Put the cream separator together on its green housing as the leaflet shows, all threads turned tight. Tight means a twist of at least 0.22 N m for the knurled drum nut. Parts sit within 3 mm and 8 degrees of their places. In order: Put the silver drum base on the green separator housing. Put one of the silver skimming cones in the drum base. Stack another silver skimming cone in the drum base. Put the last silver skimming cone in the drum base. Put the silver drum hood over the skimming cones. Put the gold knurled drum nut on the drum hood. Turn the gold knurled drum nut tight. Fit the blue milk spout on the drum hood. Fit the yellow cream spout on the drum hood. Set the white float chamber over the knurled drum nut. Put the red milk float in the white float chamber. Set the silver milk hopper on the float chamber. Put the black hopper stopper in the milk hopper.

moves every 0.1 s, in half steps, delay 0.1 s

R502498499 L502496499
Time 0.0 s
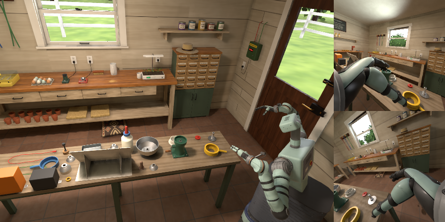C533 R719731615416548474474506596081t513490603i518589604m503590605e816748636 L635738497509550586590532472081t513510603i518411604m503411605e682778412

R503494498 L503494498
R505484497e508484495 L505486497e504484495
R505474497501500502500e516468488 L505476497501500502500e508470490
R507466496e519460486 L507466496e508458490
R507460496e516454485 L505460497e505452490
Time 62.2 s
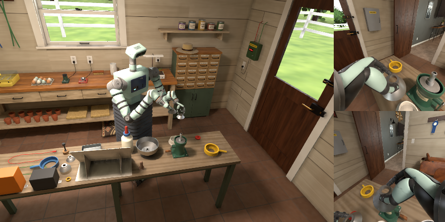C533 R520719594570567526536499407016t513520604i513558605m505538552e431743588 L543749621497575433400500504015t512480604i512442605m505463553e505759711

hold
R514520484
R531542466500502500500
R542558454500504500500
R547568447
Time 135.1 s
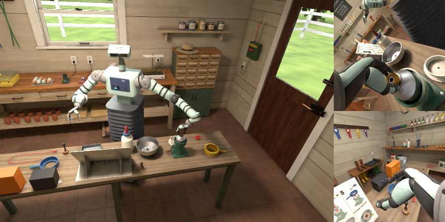C533 R328737563537563432413500451037t513505605i513573606m505537562e294742660 L543766571500600500598500518031t513483604i518440605m503439604e530718634

L499496506500398500500t501502500i500498500m500497500e506526600
L498496504498396501500t501503500i500498500
L498496501497396499500t500502500m500499500
L498496501497398499500e499504569
L498498501498398501500e496504550
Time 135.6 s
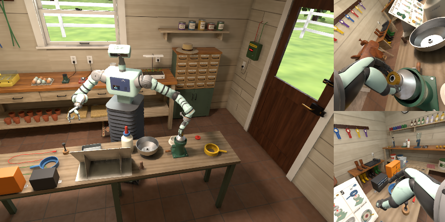C533 R328737563537563432413500451037t513505605i513573606m505537562e294742660 L543766571501600501540498591037t514486604i519436605m503436605e532723660

L498498501498398501500
L496496500497398499500e491516508
L497496499499398498500t499500500i499499500
L500496500499396498500m500499501
L500496500499396498500
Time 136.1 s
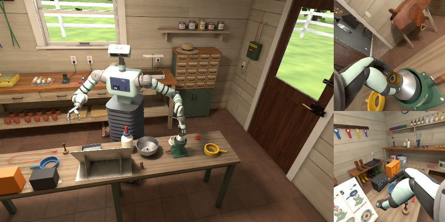C533 R328737563537563432413500451037t513505605i513573606m505537562e294742660 L543766571499600501448499585037t514486604i519436605m503436605e530726665

L500496500502396499500e469550425
L500496500502396499500
L498496501501396497500
L500494500501396497500e392580381
L501494497503404498500e355576364
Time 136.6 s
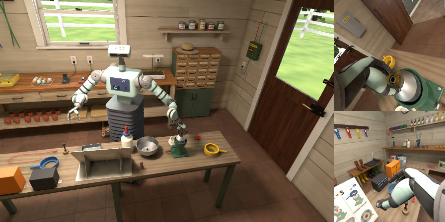C533 R328737563537563432413500452037t513505605i513573606m505537562e294742660 L543766571499600499400499502038t513486604i518435605m503435606e520740645

L493500500506442498500
hold
hold
hold
hold
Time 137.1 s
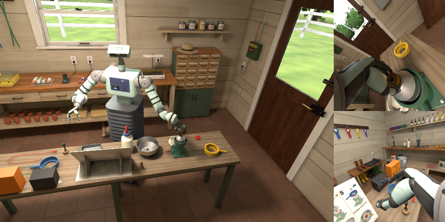C533 R328737563537563432413500451037t513505605i513573606m505537562e294742660 L543766571500600500409500458038t513486604i518435605m503435606e500750627

hold
L497498499t500495500i500505500m500506500
L498498501499502498500e494504502
L499498503499512498500t500495500i500505500m500506500e500504512
L498496504500528500500m500501499
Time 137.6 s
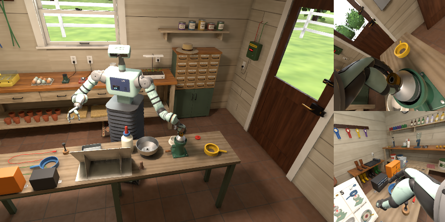C533 R328737563537563432413500451037t513505605i513573606m505537562e294742660 L543766571500600500409500459032t513484605i518439605m503439606e499750627

L499496503500558500500t500488497i500506498m501503498e560488569
L502498503498584501500t501481495i499512497m501506498
L500496504498598501500t501479494i499513497m501507498
L498496504501602502500t500478494i499513497m500508498
L498496504501600502500
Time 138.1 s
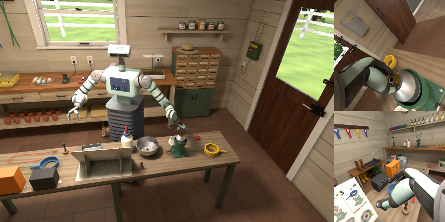C533 R328737563537563432413500451037t513505605i513573606m505537562e294742660 L543766571501600500402501518028t514482604i517441605m504440605e517743647

L499496503499600503500
L499498503498602501500t499480494
L500496504497600502500
L500496504499600503500t499482495i500511497m501506498e518466524
L502496503498600501500
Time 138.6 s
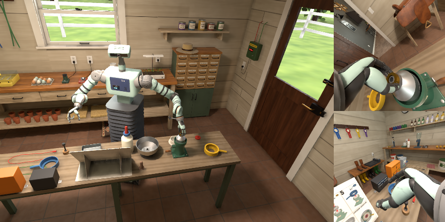C533 R328737563537563432413500451037t513505605i513573606m505537562e294742660 L542766571500600501458500591028t514481604i517441605m503441605e529728666

L502496503498600501500t498483495e509486480
L502496503499600503500i500511497
L501498502499600503500
L501496502498600501500m500507498
L501496502500600500500t499482495
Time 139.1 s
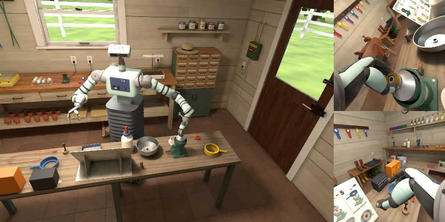C533 R328737563537563432413500451037t513505605i513573606m505537562e294742660 L543766571500600500550500586028t513481604i518441605m504440605e532724658

L502496499500600500500
L502496499500600500500
L500496500502594499500
L500496500502558499500
hold
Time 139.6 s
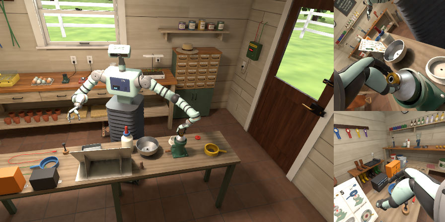C533 R328737563537563432413500452037t513505605i513573606m505537562e294742660 L543766572500600500599501511028t513481604i518441605m503440605e529717632

L499496503500504500500
hold
L500496500t499484496i499510498
Lt499487497i500508498m500505498
Lm500506499
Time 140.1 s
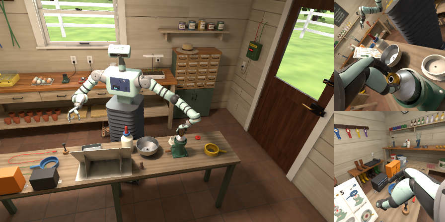C533 R328737563537563432413500451037t513505605i513573606m505537562e294742660 L543766571499600500600501502028t513481604i518441605m503440605e528717629

Lt499489498i500507499m500505499
L498494501501496497500t500496500i499502500m500502500
L497494499501486497500t500501500i499499500m500499500
L497496502500452500500i500499500m500499500e510518550
L497496502500416500500t500501500i500498500m500498500
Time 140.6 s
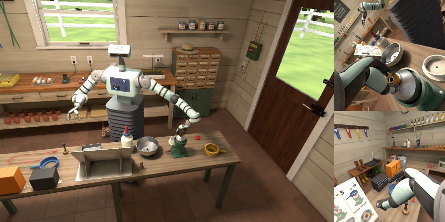C533 R328737563537563432413500451037t513505605i513573606m505537562e294742660 L543766571500600501599499512031t513483605i518440605m503439606e529717630

L500496504500400500500t500502500i500498500m500498500
L499496506498398501500t500502500i500497500m500497500
L498496504497398499500e502520593
L498496501497398499500i500499500
L498496501497398499500e498504568
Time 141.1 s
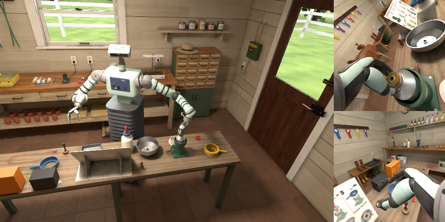C533 R328737564537563432413500451037t513505605i513573606m505537562e294742660 L543766571500600502548498587037t513486605i518436605m503436606e532722656

L498496501498398501500
L497496499498398501500e497502525
L496498500499400498500
L497496499499398498500
L499496498499398498500e484536463
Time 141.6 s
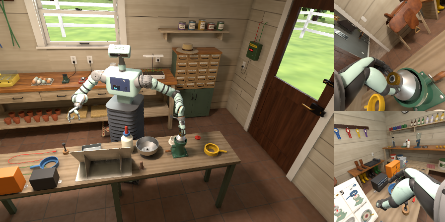C533 R328737563537563432413500451037t513505605i513573606m505537562e294742660 L543766571499600501455498589037t513486605i518436605m503435606e532723666

L500496500499398498500
L498496501501396497500
L500496500502396499500
L500496500502400499500
L498496501502410496500
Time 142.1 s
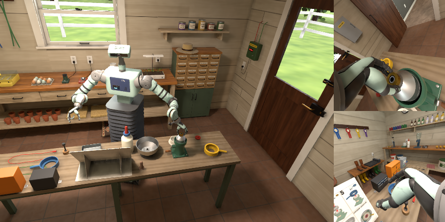C533 R328737563537563432413500452037t513505605i513573606m505537562e294742660 L543766571498600499401498512037t513486605i518436605m503435606e525735650

L500492500502420496500e393572397
L500494500502436499500e373566396
L494500502503466498500
L493500504
hold
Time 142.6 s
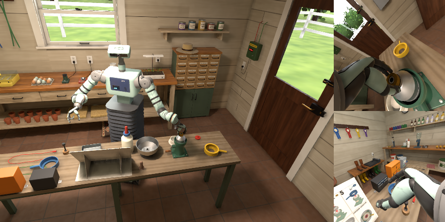C533 R328737563537563432413500452037t513505605i513573606m505537562e294742660 L543766570499600499409499459038t513486605i518436605m503435606e501750627

hold
hold
Lt500498500i500502500m500502500
L499498498501502502500t500494500i500505500m500506500e495500496
L498498501501512502500i500505500e503502508
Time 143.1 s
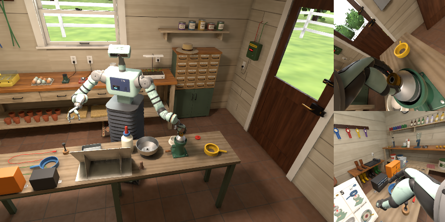C533 R328737563537563432413500451037t513505605i513573606m505537562e294742660 L543766571500600500409500459036t513485605i518437605m503436606e500750627

L499498503500528500500t500495500i500505500m500505500e519500530
L502496503499556498500t500496499m501502499
L499496503500584500500t500487497i499508498m501504498
L499498506501598502500t501479494i499512496m501506497
L498498504499600503500
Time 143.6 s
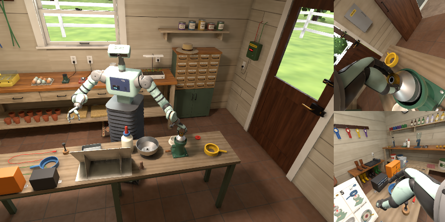C533 R328737563537563432413500451037t513505605i513573606m505537562e294742660 L543766571500600501400500508029t514483605i518441605m503440605e512746641

L498496504499600503500t500478494i499513497m500508498
L499496503498602501500i499513497
L499496503498602501500
L500496504498600501500t499479494e520464544
L500498504498598504500t499480495i500512497m501507498
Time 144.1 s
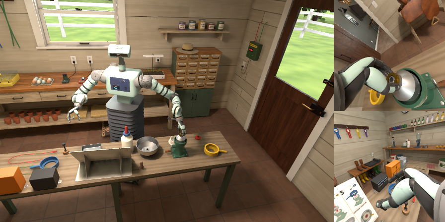C533 R328737563537563432413500451037t513505605i513573606m505537562e294742660 L542766571501600502450499587028t514481604i517441605m503440605e528730663

L502498503499598503500t498482495i500511497
L502496503498598501500e509486480
L502496503498600501500t498484495i499510497m501506498
L503498501498600501500t498484496
L503498501501600502500
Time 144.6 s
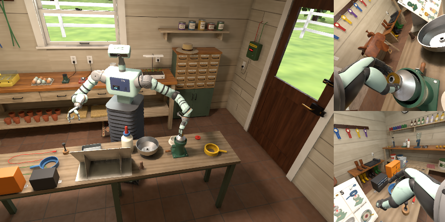C533 R328737563537563432413500451037t513505605i513573606m505537562e294742660 L543766571501600500541499591028t514482604i518441605m503440605e532724662

L501496502501600502500t498482495i500511497m500507498
L501496502500600500500t498480495i500512497
L502496499500600500500t499479494m500508498
L502496499500592500500i499512497
L500496500502558499500t499480495
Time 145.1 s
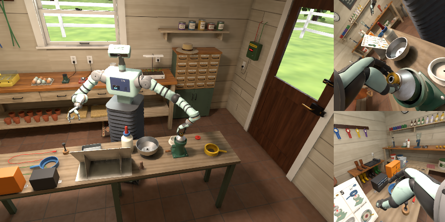C533 R328737563537563432413500452037t513505605i513573606m505537562e294742660 L543767571500600499598500520028t513481604i519441605m503440605e531719638

Lt499481495
hold
L499496503500500500500
Lt499487497i499508498m501506499
L498496501500496500500t500495499i500503499m500502499
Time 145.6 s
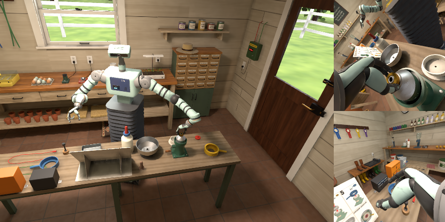C533 R328737563537563432413500451037t513505605i513573606m505537562e294742660 L543766571500600500600500503028t513481604i519441605m503440605e529717630

L498496501500486500500t500501500i500499500m500499500
L498496501500452500500t500501500i500499500e511516547
L498496501500416500500t500501500i500498500m500498500
L500496504500402500500t500502500i500498500m500498500
L499496506498398501500t500503500i500497500m500497500
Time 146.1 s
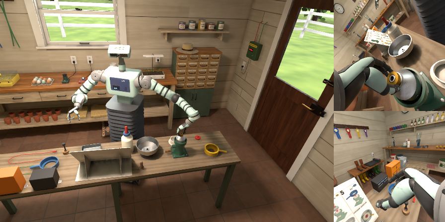C533 R328737563537563432413500451037t513505605i513573606m505537562e294742660 L543767571500600501588499547033t512484604i519438605m503438605e531720640

L498494504497398499500e500520594
L498496501497398499500
L497496499498398501500i499500500e498502565
L497498499498398501500i499500500
L497496499497400499500e496504528
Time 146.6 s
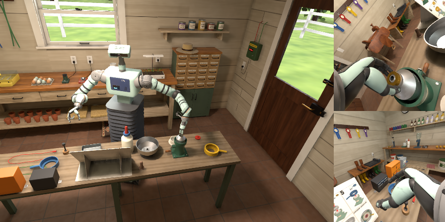C533 R328737563537563432413500451037t513505605i513573606m505537562e294742660 L543766571500600501511499599038t512487605i519436605m503435606e532722663

L497496502499400498500t500499500
L498496501499398498500
L499496498499398498500e483538461
L499496498499398498500
L498496501500396500500
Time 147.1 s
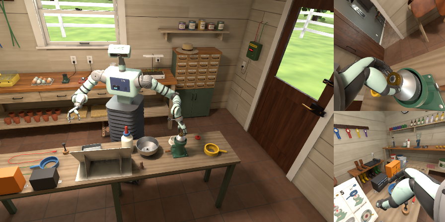C533 R328737563537563432413500452037t513505605i513573606m505537562e294742660 L543766571499600500425499566038t512486605i518436605m503435606e530727662

L498496501502396499500
L500496500502400496500
L500494500502408496500e416570400
L501494497501418497500e387572392
L497498499502438499500e383554401
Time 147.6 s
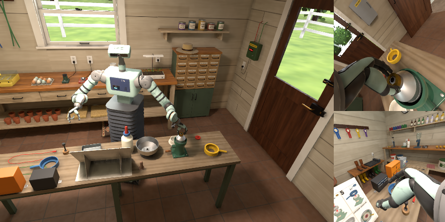C533 R328737563537563432413500452037t513505605i513573606m505537562e294742660 L544766571499600499402499478038t512487605i518436605m503435605e516743640

L492500503504468500500
hold
hold
hold
hold
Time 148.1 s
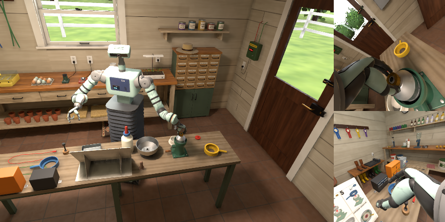C533 R328737563537563432413500451037t513505605i513573606m505537562e294742660 L543766571499600500409499458038t512486605i518436605m503435605e500750627

Lt500498500i500502500m500503500
L499496503501504497500t500495500i500505500m500505500
L499496503501512497500m500506500e509502514
L499496503500526500500t501500500i500505500e517502527
L502496503498556501500t501494499i499502499m500501499e555488565
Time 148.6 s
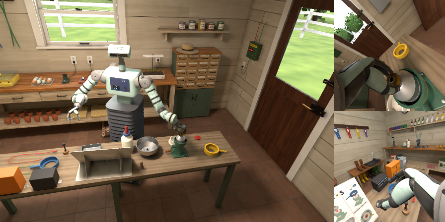C533 R328737563537563432413500451037t513505605i513573606m505537562e294742660 L543766571501600501406501465031t513484605i518439605m503440606e501750628

L502496503498582501500t500485497i499507499m501503499
L500498504500594500500t500477494i499511497m501505498
L498498504500596500500i500511497
L498498504499596503500t499477494i500513497m500508498
L499498503499596503500
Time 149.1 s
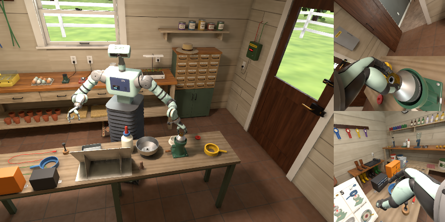C533 R328737563537563432413500451037t513505605i513573606m505537562e294742660 L543766571502600501409501542028t514482604i518441605m504440605e521739652

L500498504499596503500
L500498504499596503500t499480494
L502498503498596501500t499482495i499512497m500507498e517464532
L503498505498596501500t499483496i499510497
L505498504498594501500t499484496m501506498e510482489
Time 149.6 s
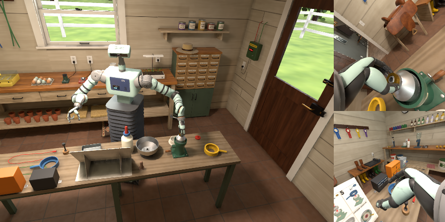C533 R328737563537563432413500451037t513505605i513573606m505537562e294742660 L542766571501600500479500598028t514481604i518441605m503440605e530726666

L504498502499588503500t498485496i500509498
L503496501499554503500
L503496501498518501500t498483496i500510498
hold
hold
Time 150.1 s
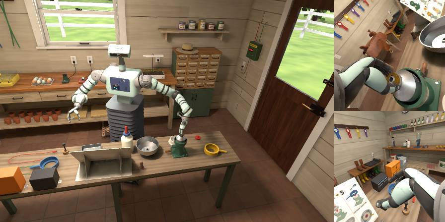C533 R328737563537563432413500451037t513505605i513573606m505537562e294742660 L543766571500600499530501595029t514482605i518441605m504440605e532723663

L501498502503512501500t499480495i499512497m500508498
L502498503503524501500t499479494i499513497
L501498502502532499500
L501498502500538500500i499514496m500509497
L503498501500540500500
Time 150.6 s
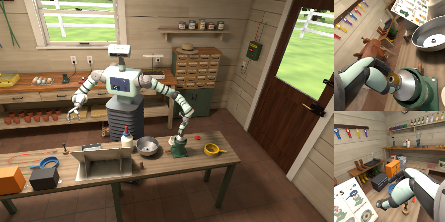C533 R328737563537563432413500451037t513505605i513573606m505537562e294742660 L543766571500600500548500588028t513481605i518441605m504440605e532723659

L503498501500540500500
L502498503503540501500
L501498502502540499500
L501498502500540500500
L501498502500538500500
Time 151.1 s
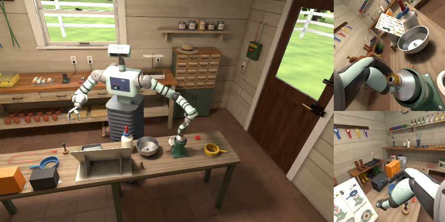C533 R328737563537563432413500451037t513505605i513573606m505537562e294742660 L543766571500600500577500563028t513481605i518441605m503440605e532721650

L501498502502524499500
hold
L501498502500502500500
Lt497479494m501508498
hold
L501498502500504500500
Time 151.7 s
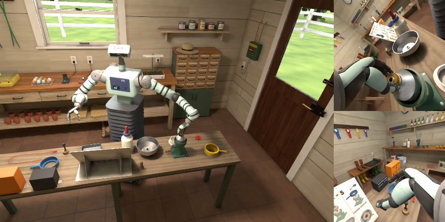C533 R328737563537563432413500451037t513505605i513573606m505537562e294742660 L543766571500600500586500552028t515481605i518441605m503440605e532720645

L499498503500514500500t496479493
L499498503502526499500
L500498500502532499500
L500498500500532500500
L501498502500534500500
